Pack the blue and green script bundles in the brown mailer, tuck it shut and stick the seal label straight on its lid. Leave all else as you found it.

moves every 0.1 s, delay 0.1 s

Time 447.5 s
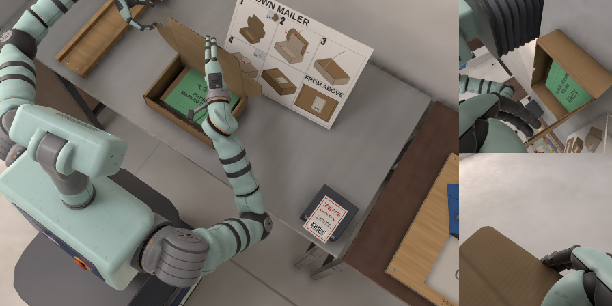C570 R483761409494552585496414552081t513490603i518601599m503591605e513798303 L438773454590542514496477597051t513493605i518429605m503428605e355755415

R497522490i499480508
R501527492i498475510m500496501 Lm500501500
R504531494i497470512m500493502
R506528496i496471510
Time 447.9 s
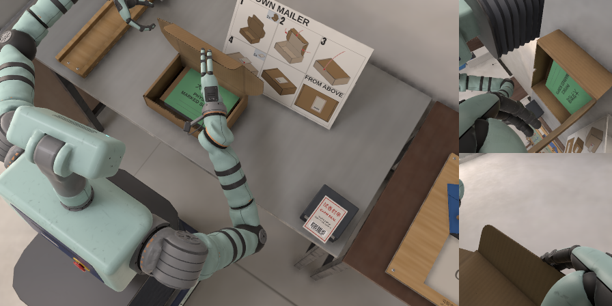C570 R482771405494552585495415552081t513489603i519590604m503590605e510803295 L438774455590542514496477597051t513493605i518429605m503429605e355755415

R504521496i497481504 L501497498500500500500
R502515496m500501500
R501509497i498493501
R501504499i499499500
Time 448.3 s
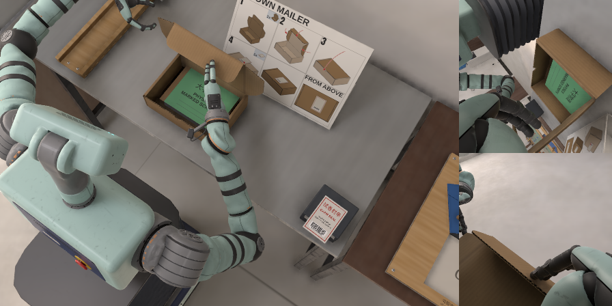C570 R483777404494553585495415552079t513490603i517574608m504589606e509805291 L438773454590542514496477597051t513493605i518429605m503429605e355755415

R502502500i499503500
Ri499506499
Ri499507498
Ri499505499
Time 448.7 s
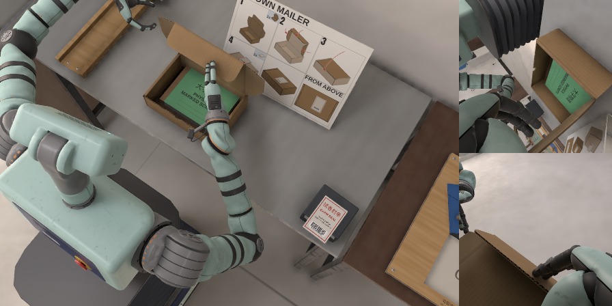C570 R483778404494553585496415553081t513490603i517583606m504590605e509805291 L439774455590542514496477597051t513493605i518429605m503429605e355755415

Rt500503501i500503499
R501499497499499499500t500510501i501503499
R501498495497498497500t500515501 L500499499
R502496491494497493500t500513500
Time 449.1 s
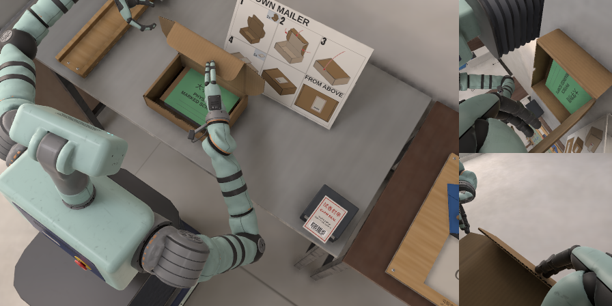C570 R483778403494555584493416554079t513499605i517588605m504592605e511803291 L438774455590542514496477597051t513493605i518429605m503429605e355755415

R502495486491496489500t500503500i500497501m500497500
R502493481488494485500t500501501i500492502m500494501
R503491478485491482500
R505491478485490480500t500506500i500489501m500491500
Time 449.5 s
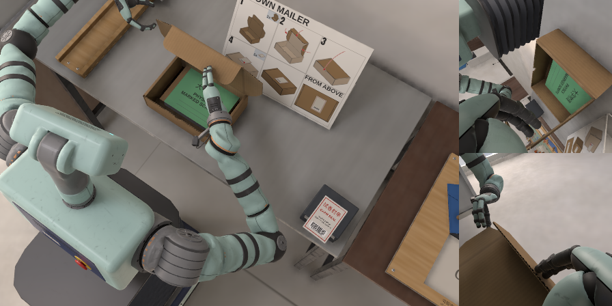C570 R484776396501568573470431565070t513503605i518585605m504588605e529788291 L438774455590542514496477597051t513493605i518429605m503429605e355755415

R508493480486489479500m500494500
R513496484487486480500
R518498489488484481500t500505500i500495500m500494501
R524499493490482481500t500506499i500494500m500492500
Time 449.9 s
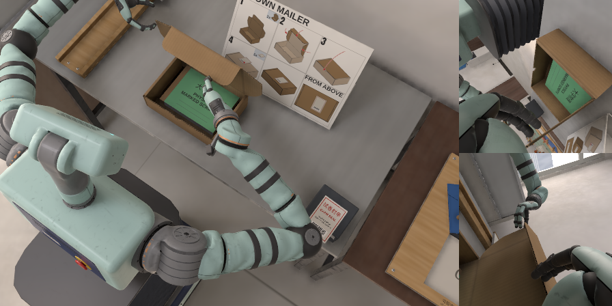C570 R490775389511579561439457567057t513510605i518575606m504583605e544761289 L438774455590542514496477597051t513493605i518429605m503429605e355755415

R528500496492480482500t500507499i500494500m500493500
R530500498493480483500t500508499i500494500m500494500
R530500500494481483500t500493500i500500499m500497500
R527499501497480484500m500495500
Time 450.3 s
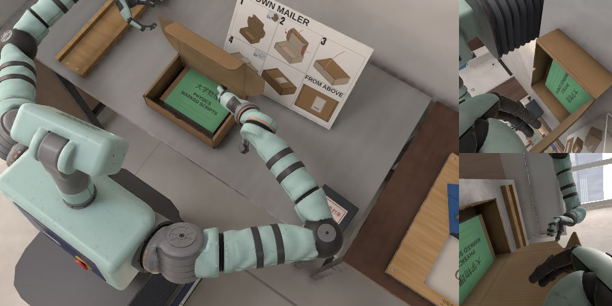C570 R503776388516581556413484547043t513516604i518568606m504575605e548739288 L438774455590542514496477597051t513493605i518429605m503429605e355755415

R524499501501479485500
R522499502506479487500
R520498503510479490500t500499500
R519497505513479491500
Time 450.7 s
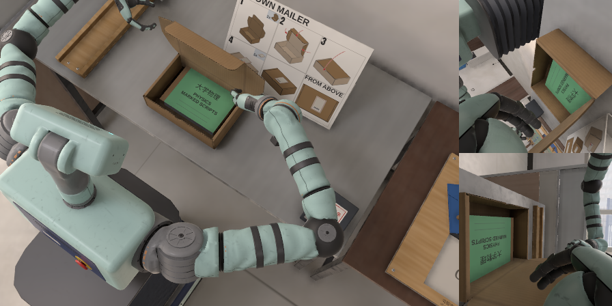C570 R513776390511573567401500517051t513508604i518571605m504572605e548743288 L438774455590542514496477597051t513493605i518429605m503429605e355755415

R518497506515479491500
R517497506515478492500
R517497506515479492500
R516498506515481493500
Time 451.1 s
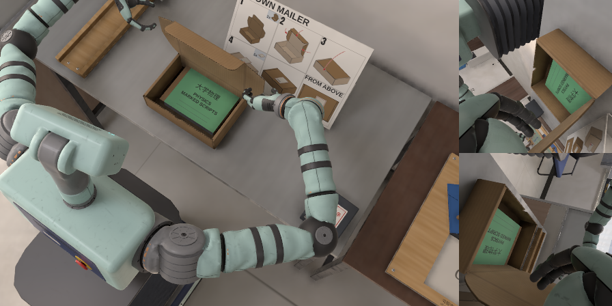C570 R521774393494555583402512485051t513507604i518571605m504572605e546752290 L438774455590542514496477597051t513493605i518429605m503429605e355755415

R513498505513484494500
R510497504509488495500
R507498502506492496500
R503498501504496498500
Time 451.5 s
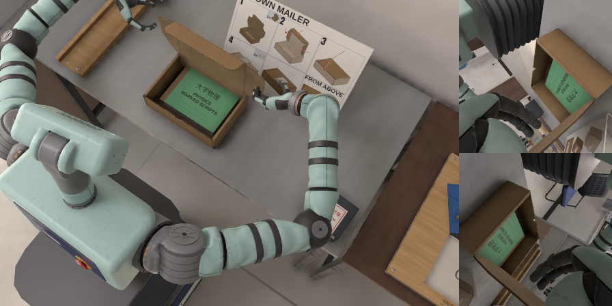C570 R525773396480544588408522468051t513507604i518571605m504572605e544756295 L439774455590542514496477597051t513493605i518429605m503429605e355755415

hold
hold
Rt500501500i500499500m500499500 Li500501500
R498500501t500505500i500494500m500495500 L502499497t500496500i500505500m500505500
R495501503 L506500495
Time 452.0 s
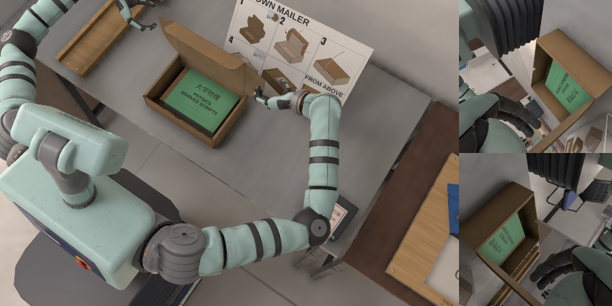C570 R525773396479542588408523467050t513508604i518570605m504571605e544756296 L439774454590542514496477597051t513493605i518429605m503429605e355755415

R490502506500499499500t500505500i500495500m500495500 L510502493500501500500t500496500i500505500m500505500
R487502508t500504500i500495500m500495500 L513502491t500496500i500505500m500505500
R486503509t500504500i500495500m500495500 L514502490501501499500t500496500i500505500m500505500
R486503509t500504500i500496500m500495500 L514503490t500496500i500505500m500505500
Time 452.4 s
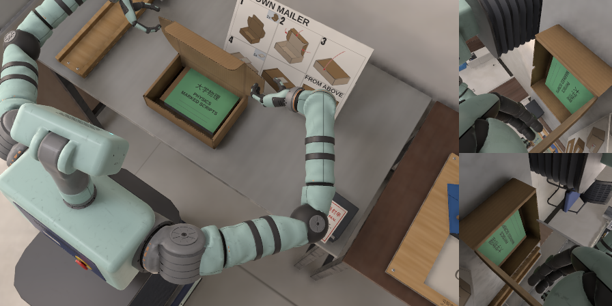C570 R521775400479543588409523466037t513514604i518563605m504564605e543758299 L444775452590542513497477597039t513488605i518436605m504436605e357757415

R489502507501499500500t500504500i500496500m500495500e497501509 L510502492t500496500i500505500m500505500
R493501503t500504500i500496500m500495500 L506501494500501500500t500495500i500505500m500505500
R496500501t500504500i500496500m500495500 L503499496t500495500i500505500m500505500
Rt499504500i500496500m500495500 L501498498t500495500i500505500m500505500
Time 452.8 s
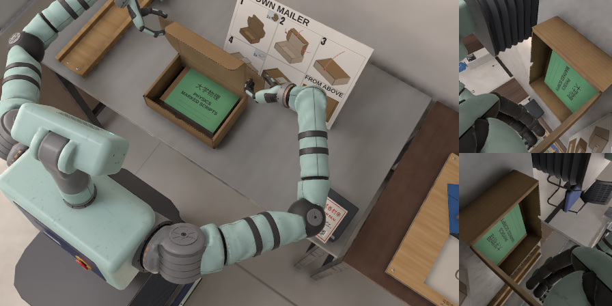C570 R517777403478542588409524466027t513518604i518558605m504558605e542758301 L448776449590542512498476597028t513483605i518442605m504442605e359759415

Rt499504500i500496500m500495500 Lt500495500i500505500m500505500
Rt500504500i500496500m500494500 Lt500495500i500505500m500505500
Rt500505500i500496500m500494500 Lt500495500i500505500m500505500
Rt500505500i500496500m500494500 Lt500495500i500505500m500505500
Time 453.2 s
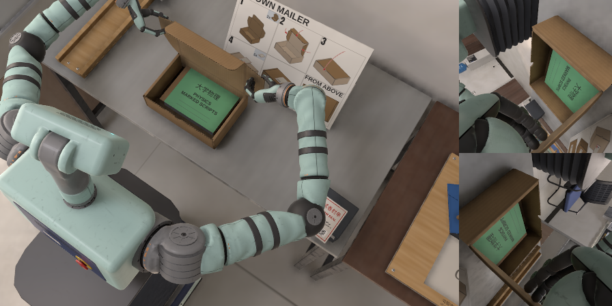C570 R517777403478542588409524466017t513522605i518553605m504552606e542758301 L448776449590542512498476597016t513477605i518448605m504448605e359759415

Rt500505500i500496500m500499499 Li500505500m500505500
Rt500499500i500496500 Lt499500500i500505500m500500499
Ri500496500 Lt500492497i500504498m500504498
Ri500495500 Lt502476491i499513494m500508496
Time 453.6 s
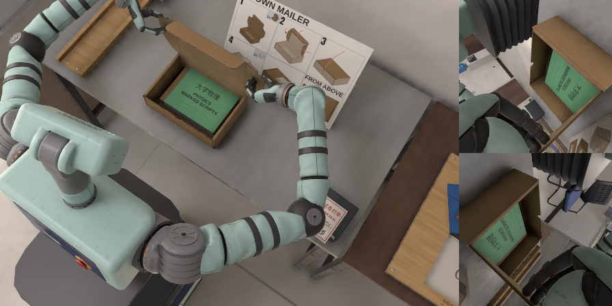C570 R517777403478542588409524466012t513525605i518549605m504550605e542758301 L448776449590542512498476597012t513476605i518452606m504450606e359759415

Rt501517495i500493497m500496498 Lt504465482i498521488m500512494
Rt503531487i499486492m500491496 Lt504467482i498524486m501514493
Ri499485492 Lt504473484i498525485m501514492
Rt502520491i499482490m500493497 Lm501513493
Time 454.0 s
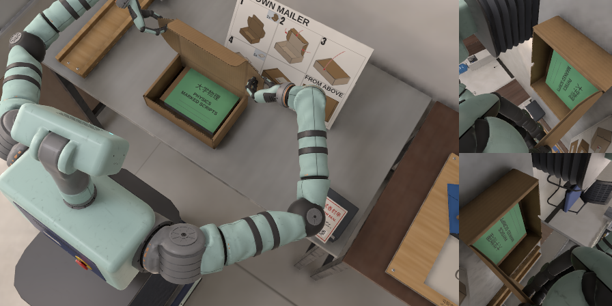C570 R517776403478542588409524466001t513533602i517546604m504547603e542758302 L448776449590542511499477597000t514466602i518454605m505453604e359759415

Rt502518492i500482491 Li498524486
Rt503519491i501481490 Li498523487
Rt504523488i500480489m501492496
R500499498500501500500t504526486i499478487m501491495 L499499501501498500500
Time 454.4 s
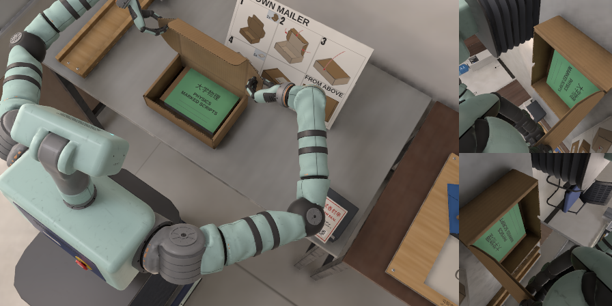C570 R516776403477542588409523465000t513534602i517546604m503546603e542758302 L448776448590542510499477597000t515466602i518455605m507453604e359758415

R499499497500503500500t504527484i499477486m501490494 L499499499500496500500
R498499496499506501500t504528484i499476486m500488494 L498499497499494500500
R495499494498509502500 L497499494498492501500i498523486m497514492
R492499493498513503500 L497499492497489501500
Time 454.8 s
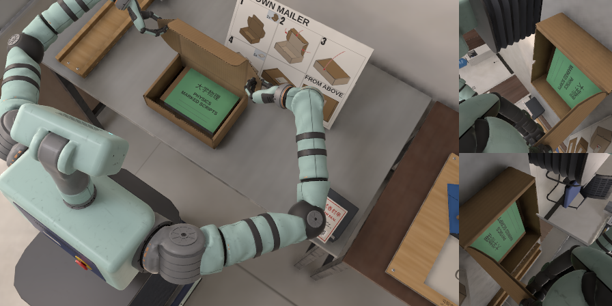C570 R515777401483544588406521472000t513534602i517545604m502545603e543758299 L448776447589543516493479598000t514466602i518455604m506454604e356760414

R490498493498516505500 L498498489496486501500
R487498492497518506500 L498498486495484501500m501511494
R485499493497518506500 L500498485495483501500
R484499496497518505500i499479488 L502498485494483500500
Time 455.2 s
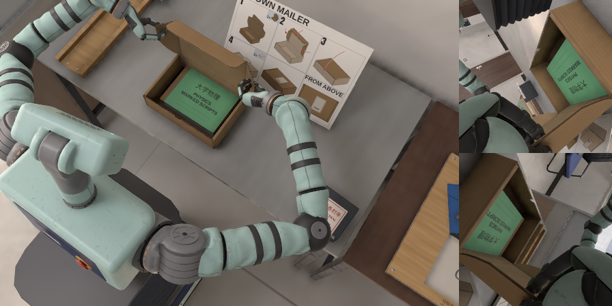C570 R511777399502547588401512496000t513533603i517543603m501544603e545756291 L447776443582547532471486595000t514466602i518456604m503456603e348764410

R484499499497518506500t503526486i499482490m503492495 L504498485494483500500e490511491
R483499501498517506500t504529483i499480488m503491495 L505498486494484500500
R482500502499515505500 L507498486494484499500
R481502500501513505500m500492495 L508499486495485498500
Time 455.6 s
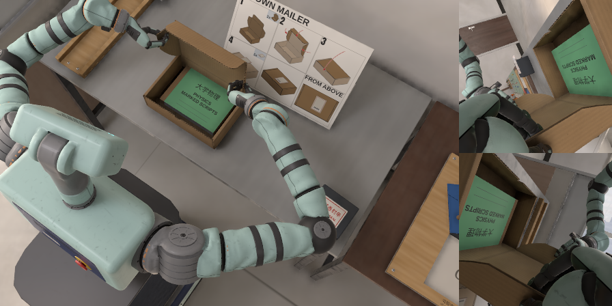C570 R504777399521551584402504521000t513534602i517543604m506543602e546750292 L449776437572550548447494585000t514465602i518456604m504457603e343767407

R480506495503510503500t503528484 L506501484496488497500
R481510489505506501500 L503503482498491497500t502474486
R482516482507503499500 L498506480501494496500
R483522477509501497500t504527485i499478486 L493509478504497494500
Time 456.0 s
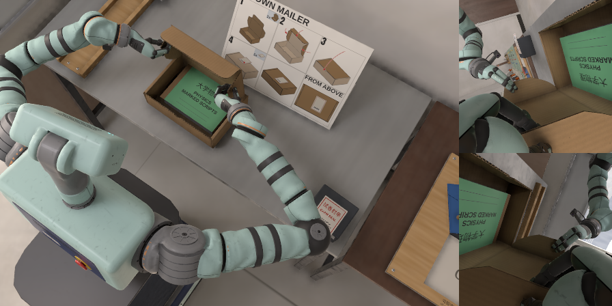C570 R497780395529545585405500532000t512535602i517544604m506543602e544763289 L449779431566548557435499576000t515465602i518456604m504457603e339770403

R484526477509500497500 L489513478505499493500
R486529479509500497500 L486517478506500492500
R488533481509500496500 L486521480506500492500
R490534484509500496500 L487524482506500493500
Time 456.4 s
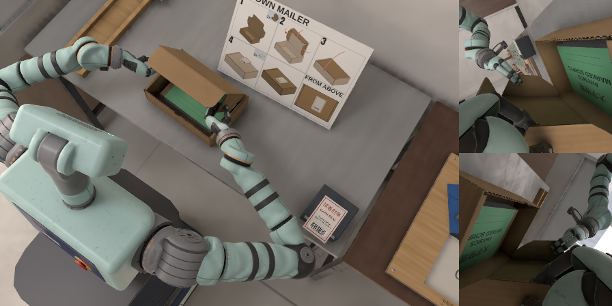C570 R491791385530530591405500532000t512534602i517544604m506543602e536781276 L444787421570535562434501575000t516465602i518456604m504457603e330779391

R492532488508500497500 L488525484507500493500
R495528491506501497500 L490526487506500493500
R497522494504501498500m498490494 L492524490505500494500
R498515496503500499500 L494520491504501496500t500475486i498523486m500508496
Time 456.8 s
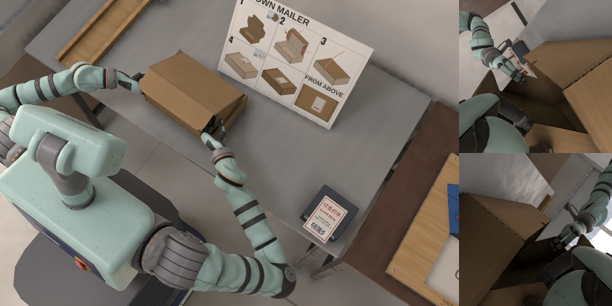C570 R488801381532518593405500532000t511535602i517544604m507544602e527792267 L439798416573521565434500575000t516465602i518456604m504457602e325786379

R500509497 L496514493503501497500
L498509496
Rt507526485m497488493 L500504497500500499500
Rt506523488i499480488m497489493
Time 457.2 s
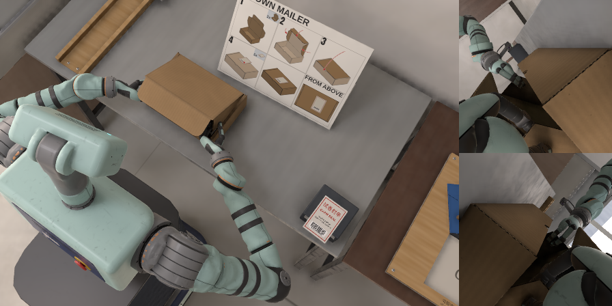C570 R488803381531517593405500532000t511535602i517544604m506544602e525793266 L438802415574516565434500575000t514465602i517456604m501457603e325791373

Rt505516493i499485491m498491495
Rt506516493m499492496
Lt500475486i498523485
Rt505518492 Lt500476487i499522486
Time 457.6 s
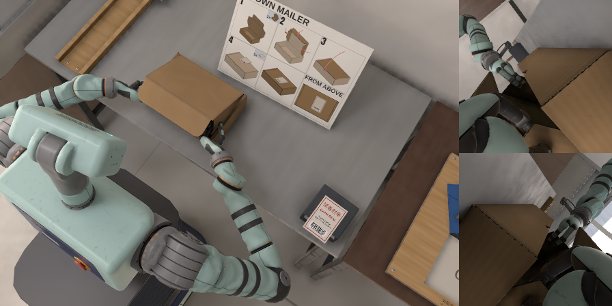C570 R488803381532517593405500532000t512534602i518544604m503544603e525793266 L438802415574516565434500575000t514465602i517456604m501457603e325792373

Rt502509497i499492497m501496498 Lt499488495i499511495m502504498
Rt500499500i499500500m503500500 Lt501500500i500499500m500500501
R501499499i500501500m503501500 Lt500501500m500499500
Rt500498500i501501500m501501500 Lt501501500i501498500m499498500
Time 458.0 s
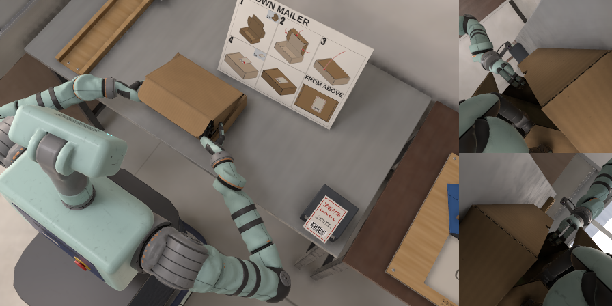C570 R488803381532517593405500532000t511533602i517546605m505546603e525793266 L438802414574516565434501575000t514468603i517454605m502456604e325791373

Rt500498500i501501500m500502500 Lt500501499i500498500m499498499
Rt500497500i500503500m500503500 Lt501502499i500497500m499497500
Rt501490501i500512500m500511501 Lt500509500i500490500m500489501
Rt501484502i500518501m500517502 L500499499t500517501i500485501m501484502
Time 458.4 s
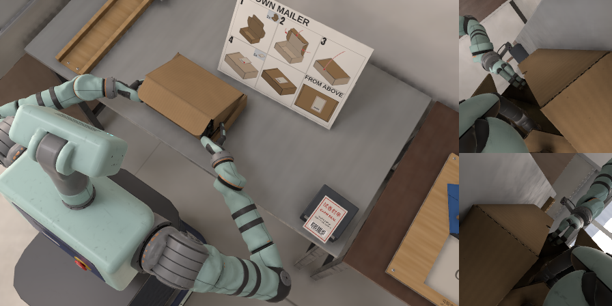C570 R488804381532517593405500532009t511529603i518550605m505551604e525793266 L438802414574517565434501575009t514473603i517450604m501452603e325791373

Rt501480502i500520501m499520502 Lt499523501i500482501m501482502
Rt501479501i500519500m499519501 Lt499516501m502486501
Rt500480500i500518500m499519500 Lt499506500i500493500
Rt500482500i500518500m499519500 Lt500499500
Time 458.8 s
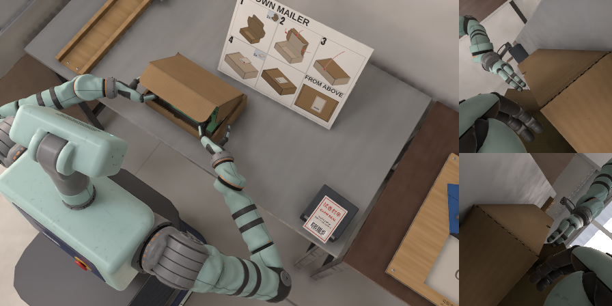C570 R488804381532517593405500532058t512505605i518575606m504575606e525793266 L438803414574517565434501575047t513493604i517433605m502433605e326791373

Rt500485499i500513499m500515500 Lt500497500
Ri500508499 Lm501499500
hold
hold
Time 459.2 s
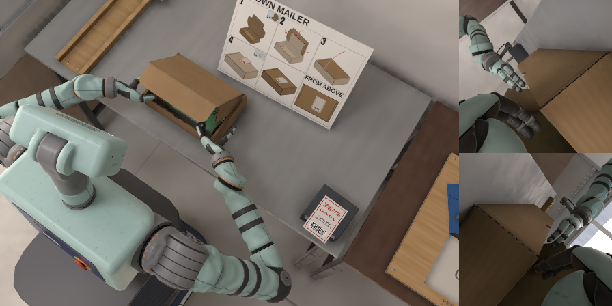C570 R488804381532517593405500532081t512490603i518588605m504590606e525793266 L438803414574517565434501575045t513490604i517432605m504431605e326791373

hold
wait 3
R499499497499500500500 L499499498500500501500
R497498495498500500500 L496499496499501502500
R494497491496501501500 L492498492497501504500
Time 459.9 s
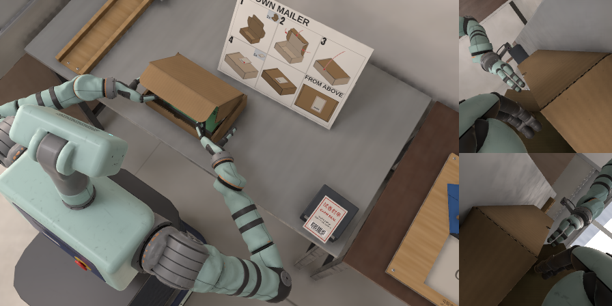C570 R488803380532519593405500532081t512490603i518588605m504590606e526793266 L438803414574519564435500576045t513490604i517432605m504431605e324790373

R491498487494501502500 L489498489496500505500
R492497482492500503500 L484498489494500507500
R495497479490501504500 L480498491492500509500
R503497478489501505500 L478497498491500511500
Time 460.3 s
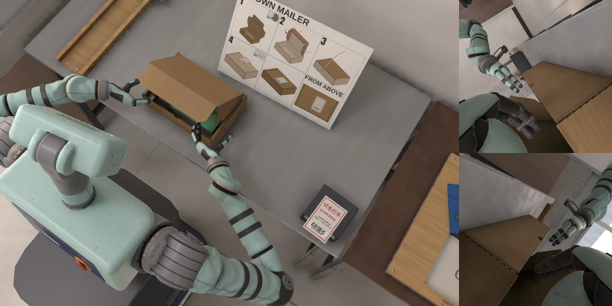C570 R485803373532531589406500534081t512490603i518588605m504590606e527790262 L431803409571532562434500575045t513490604i517432605m504431605e317780375

R512497478488501505500 L476495508490499512500
R521494481488502505500 L478494520490498511500
R528490486489504506500 L481491530491498510500
R530484493489504507500 L488488537491498510500
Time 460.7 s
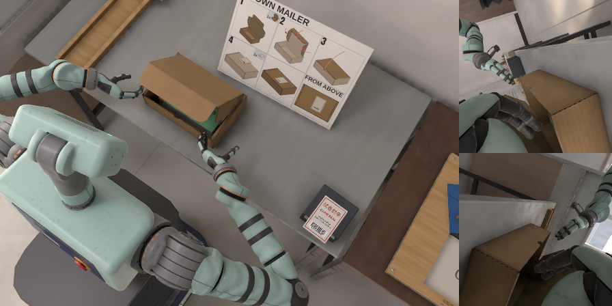C570 R493802364532549581407499537081t512490603i518588605m504590606e537775258 L421801418563553557433500574045t513490604i517432605m504431605e313767381

R530478501490505509500 L496485542491497509500
R527470510491506511500 L503484545491496510500
R521463517491506513500 L510484546490496511500
R513458521491506514500 L516484544488495512500
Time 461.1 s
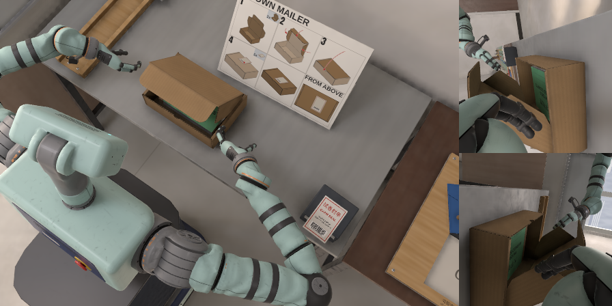C570 R505790368528566570411490545081t512490603i518587605m504590606e545755263 L421796437551570550429501571045t513490604i517432605m504431605e322760395

R506455523492506515500 L521484541487494512500
R500456524492505516500 L526487536486493513500
R495458523493505517500 L530491530484492514500
R488463522495506517500 L535496522483492514500
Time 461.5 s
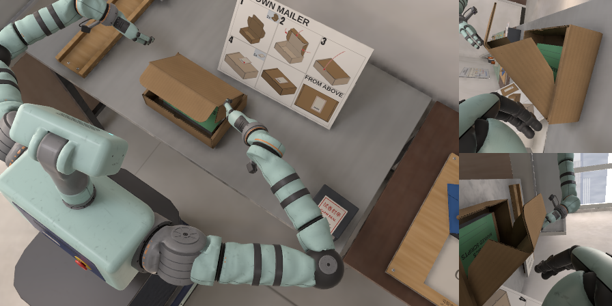C570 R505772379516580558420476555081t512490603i518587605m504590606e548744275 L432792454531588535422502563045t513490604i517432605m504431605e344755411

R480472521497509517500 L540501513483492514500
R470482520499511516500 L542505503485493512500
R462491519502513516500 L542508494488494509500
R456496518503515516500e487539541 L541511485493496506500
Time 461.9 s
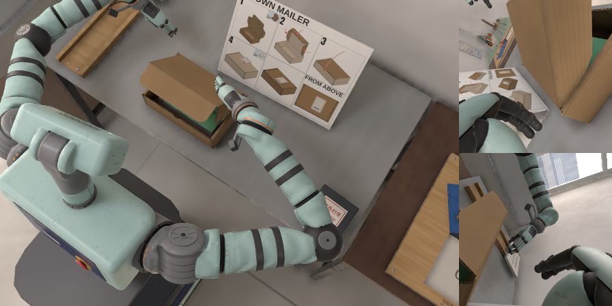C570 R493764388505584554439460568081t512490603i518587605m504590606e547748290 L449795456511598514416502554045t513490604i517432605m504431605e370753418

R452498517504516517500 L540513477497498503500
R452499517505517517500 L535512474
R453499517504517516500 L530510476
R456499515504515515500 L523508481
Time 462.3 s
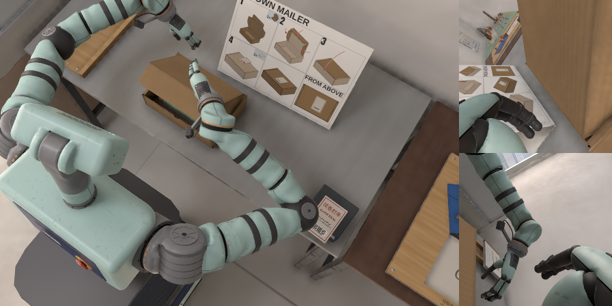C570 R472764396497582557469445578081t512490603i518587605m504590606e535767310 L465801447508599511415501553045t513490604i517432605m504431605e382757417

R461499513504513513500 L515505486500500500500
R471499509503510509500 L508502491
R481499505502507506500
R489499502501504504500
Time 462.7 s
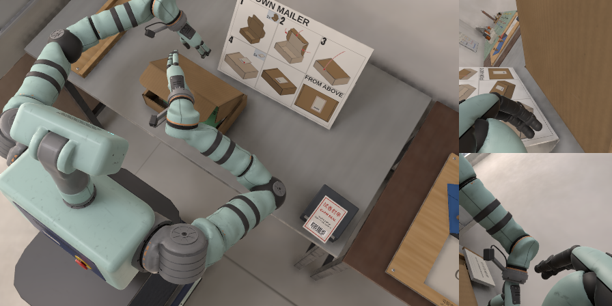C570 R459763401494579561491439579081t512490603i518587605m504590606e520778322 L469803443508599511415501553045t513490604i517432605m504431605e385758416

hold
hold
hold
R500499499
hold
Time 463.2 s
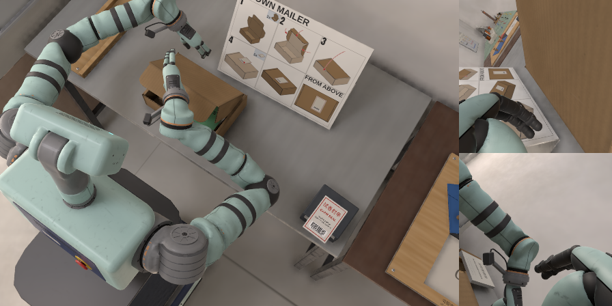C570 R458764402494579561492439579081t512490603i518587605m504590606e518779323 L469803443508599511415501553045t513490604i517432605m504431605e384758416

L499498499
hold
hold
R500501498t500502500i500499500m500499499 Li500499500
R499511494t500510501i500494500m500494499 L500501498t500506500i500494500m500494500
